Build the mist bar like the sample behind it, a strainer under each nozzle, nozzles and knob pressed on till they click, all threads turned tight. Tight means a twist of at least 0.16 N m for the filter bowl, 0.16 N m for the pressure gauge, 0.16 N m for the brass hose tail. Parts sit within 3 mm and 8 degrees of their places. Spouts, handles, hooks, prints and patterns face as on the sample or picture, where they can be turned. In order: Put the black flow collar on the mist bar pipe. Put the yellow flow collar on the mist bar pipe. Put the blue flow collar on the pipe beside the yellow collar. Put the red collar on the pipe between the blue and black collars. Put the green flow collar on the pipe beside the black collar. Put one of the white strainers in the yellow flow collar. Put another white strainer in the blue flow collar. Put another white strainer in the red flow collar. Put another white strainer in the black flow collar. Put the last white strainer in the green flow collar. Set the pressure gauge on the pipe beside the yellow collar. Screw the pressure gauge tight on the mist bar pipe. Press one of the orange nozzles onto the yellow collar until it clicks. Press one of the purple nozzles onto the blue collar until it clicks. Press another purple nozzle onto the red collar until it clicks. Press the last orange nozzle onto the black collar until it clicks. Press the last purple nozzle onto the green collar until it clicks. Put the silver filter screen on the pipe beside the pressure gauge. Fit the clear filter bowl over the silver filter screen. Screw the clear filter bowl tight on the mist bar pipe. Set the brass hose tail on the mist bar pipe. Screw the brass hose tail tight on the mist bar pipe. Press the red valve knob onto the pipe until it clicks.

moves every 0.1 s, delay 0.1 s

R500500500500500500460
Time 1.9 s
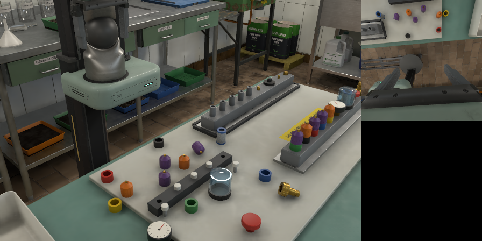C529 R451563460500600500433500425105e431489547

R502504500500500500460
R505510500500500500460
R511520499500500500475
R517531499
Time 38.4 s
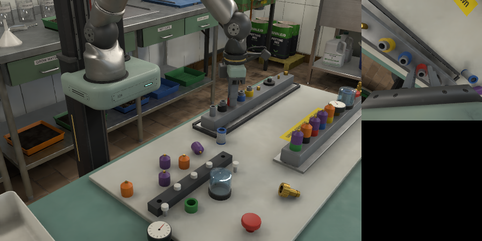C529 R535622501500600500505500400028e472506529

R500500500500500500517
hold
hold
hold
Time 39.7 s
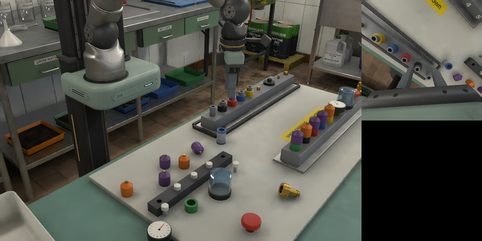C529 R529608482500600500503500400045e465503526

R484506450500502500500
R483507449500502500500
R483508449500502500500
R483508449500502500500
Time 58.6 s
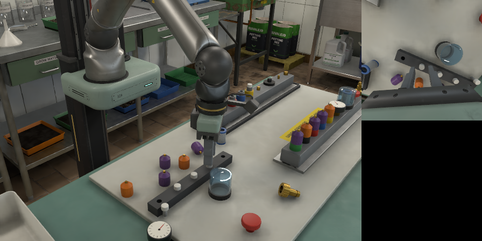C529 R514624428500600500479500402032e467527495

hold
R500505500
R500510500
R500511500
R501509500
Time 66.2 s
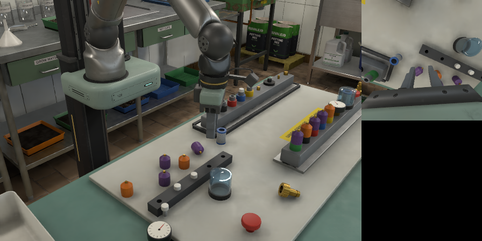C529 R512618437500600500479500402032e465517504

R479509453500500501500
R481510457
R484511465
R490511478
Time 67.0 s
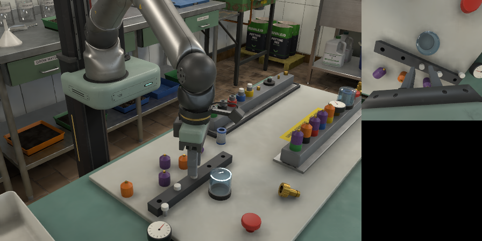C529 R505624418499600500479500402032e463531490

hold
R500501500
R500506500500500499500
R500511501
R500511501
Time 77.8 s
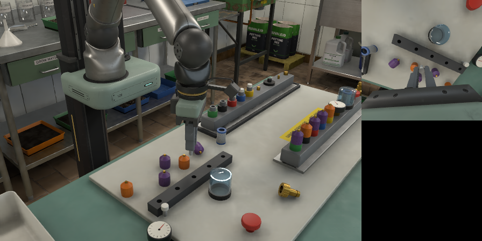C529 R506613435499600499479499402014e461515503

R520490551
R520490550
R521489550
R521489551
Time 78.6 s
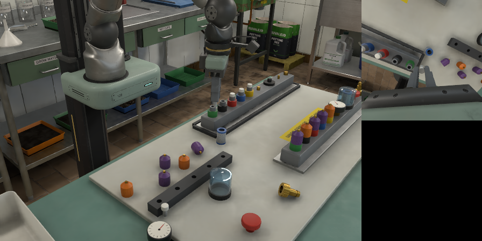C529 R522605478499600499479499402014e461500528

R516506539
R510512523
R504513509
R500508501
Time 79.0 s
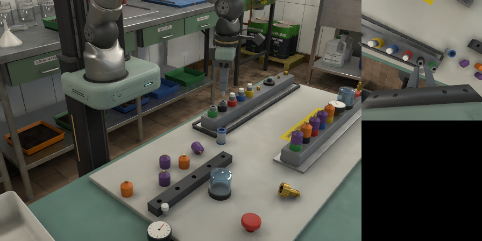C529 R527609492499600500479500402014e463500532

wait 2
R500500500
hold
R500501500
R500503500
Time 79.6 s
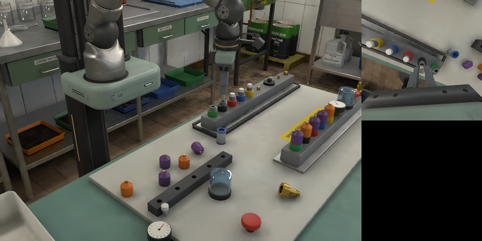C529 R527609492499600500479500402014e464500531

R499504500
R499505500
R500506500
R500506500
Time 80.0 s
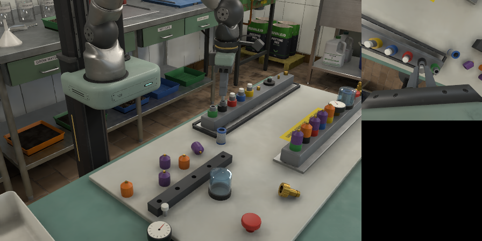C529 R527611492499600500479500402014e464501531

R500505500
R500505500
R500506500
R500506500
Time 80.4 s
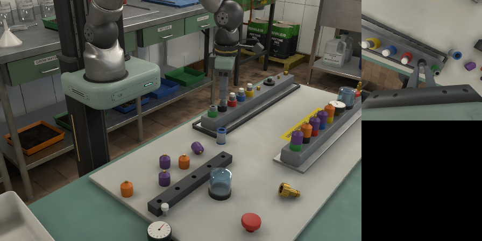C529 R527614492499600500479500402014e465502530

R500505500
R500504500
hold
hold
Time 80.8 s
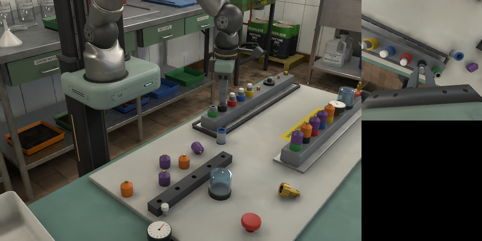C529 R527616492499600500479500402014e466502530

R500500500500500500518
hold
hold
hold
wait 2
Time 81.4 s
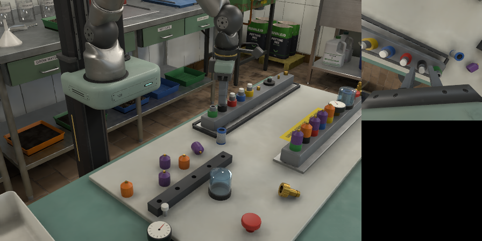C529 R527616492499600500479500402032e466502530

hold
R500496500
R500489500
R498482493
R493479482
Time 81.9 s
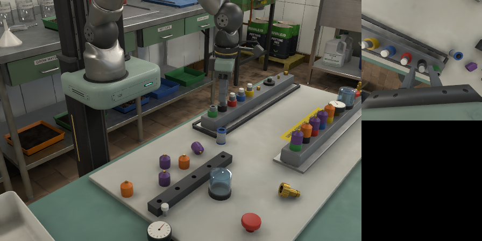C529 R527611491499600500479500402032e464501530

R488484469
R484494459
R481503454
R480507453
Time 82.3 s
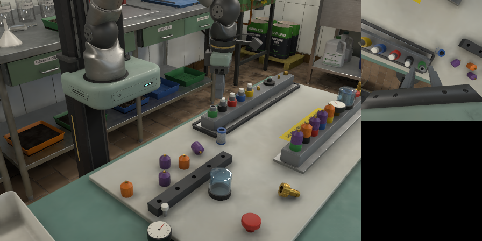C529 R520608474499600500479500402032e462502524

R481508453
R481508453
R481508453
R481508453
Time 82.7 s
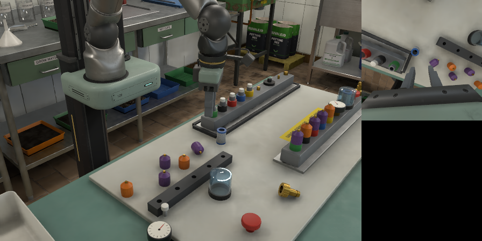C529 R513611456499600500479500402032e462508513

R481509453
R481508453500500499500
R481508453
R481508453
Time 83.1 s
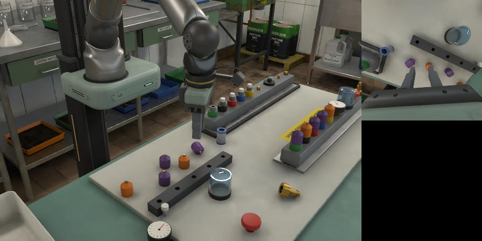C529 R504615432500600501479501402032e460517500

R481508453
R481508453
R481508453
R481509453
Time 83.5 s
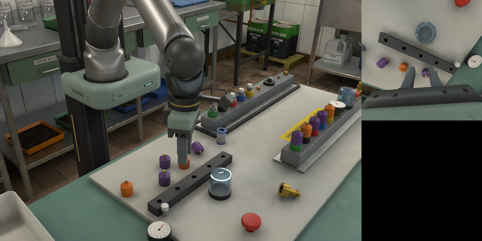C529 R496618411500600501479501402032e458531487

R483510455
R485510460
R489510471
R494510484
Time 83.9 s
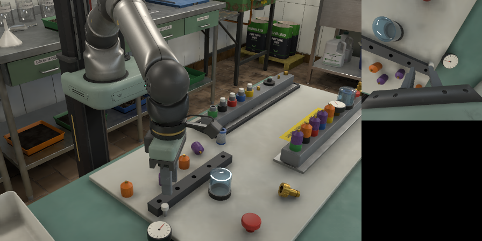C529 R490623394500600501479501402032e457551476

R497507493
R499503498
hold
hold
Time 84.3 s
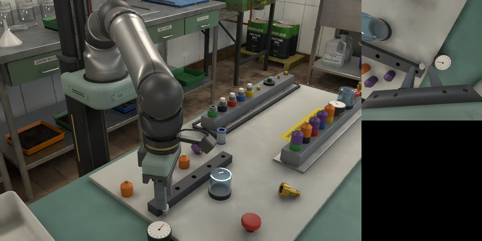C529 R489625392500600500479500402032e457553475

R501501500
R501504500
R501508499
R500510499
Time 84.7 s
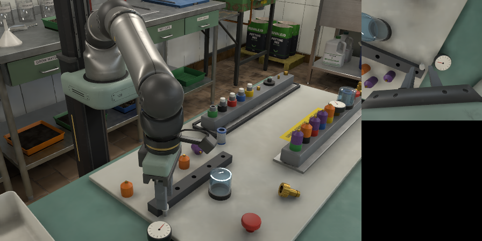C529 R489627392500600500479500402032e457555475

R500509500
hold
hold
hold
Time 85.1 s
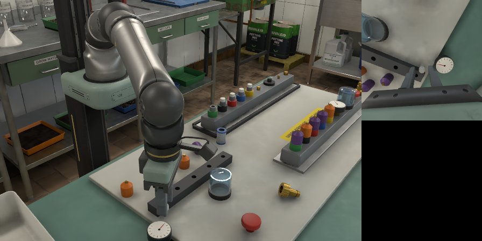C529 R489629392500600500479500402032e457555475

R500500500500500500468
hold
hold
hold
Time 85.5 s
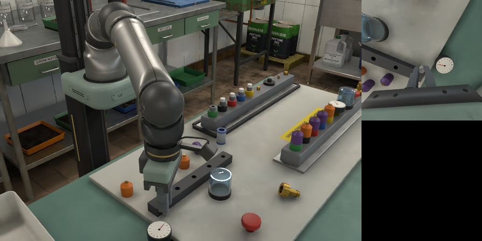C529 R489629392500600500479500402014e457555475

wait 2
R500487500
R501475502
R505474513
R509481525
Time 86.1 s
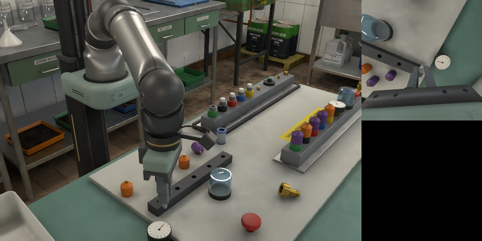C529 R490621394500600500479500402014e457549477

R513486537
R515490545
R517492548
R516493548
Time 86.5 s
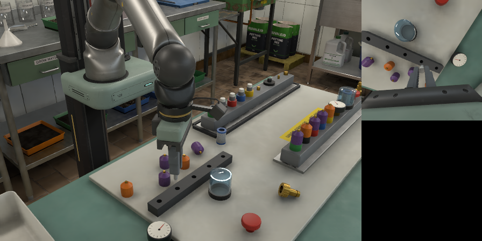C529 R496616413500600500479500402014e458528489

R516493548
R517493548
R517493547
R517493547
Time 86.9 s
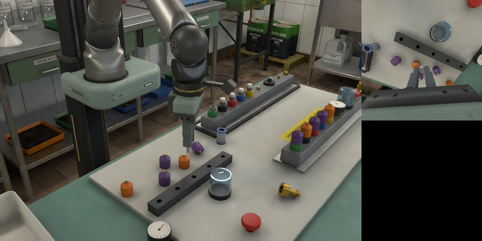C529 R504613437500600500479500402014e459515502

R517493548
R517493547
R517493547
R516493548
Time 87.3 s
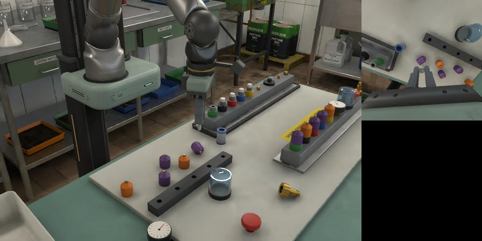C529 R511610458500600500479500402014e459506515

R516493548
R517493546
R516496543
R513499537
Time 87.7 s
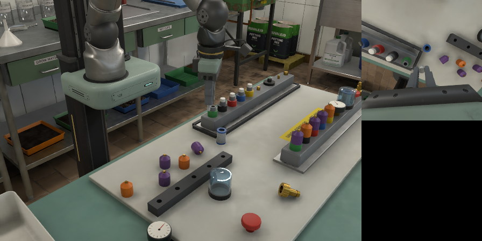C529 R518607478500600500479500402014e459500526

R508502525
R504506512
R502505504500500500500
hold
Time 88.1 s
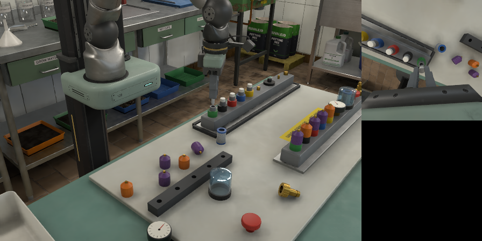C529 R519609483500600500479500402014e460500529

hold
hold
R501498499501500506500
R503497499503500512500
R505499499504500515500
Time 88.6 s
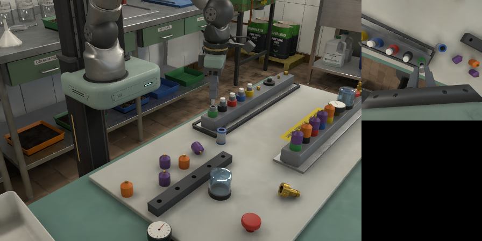C529 R520608483494600501479500402014e464502527

R503499499503500515500
R503499499503500515500
R503499499503500515500
R503499499503500514500
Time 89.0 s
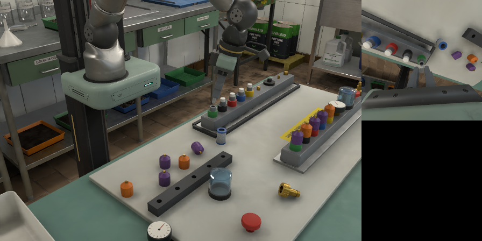C529 R521608482468595507479500402014e474509523

R502499499503500512500
R501499499502500508500
R501500500
hold
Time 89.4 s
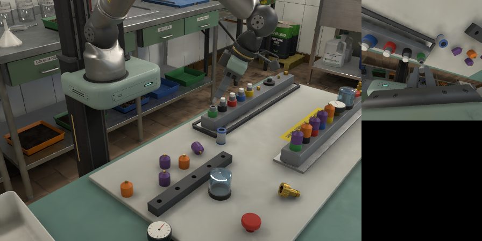C529 R522607482457590509479500402014e480514521

hold
hold
R500500499
R499501499
R499502499
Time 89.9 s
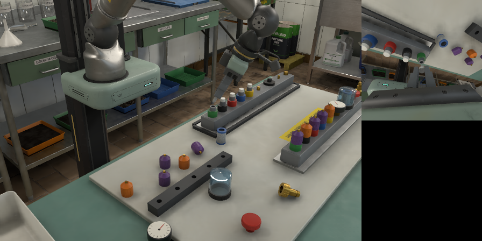C529 R522607482457590509479500402014e480514521

R500502499
R500504500
R500506500
R500506500
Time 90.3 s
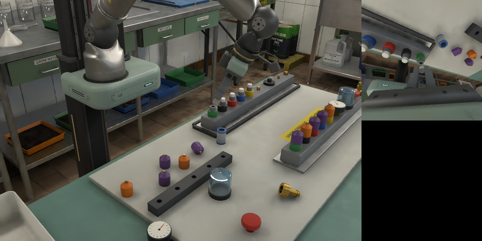C529 R522609482457590509479500402014e480515521

R500505500
R500505500
R500505500
R500504500
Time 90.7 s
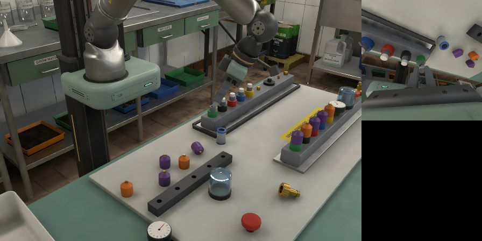C529 R522611482457590509479500402014e481516521

hold
R500500500
R500500499
hold
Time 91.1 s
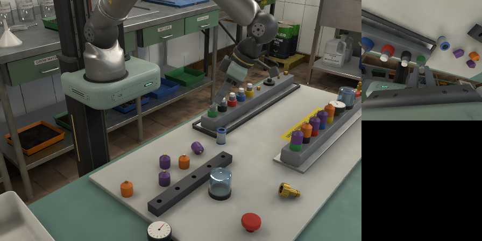C529 R522611482457590509479500402014e481516521

hold
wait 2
R499498500498500495500
R498496500497500490500
R497495501497500486500
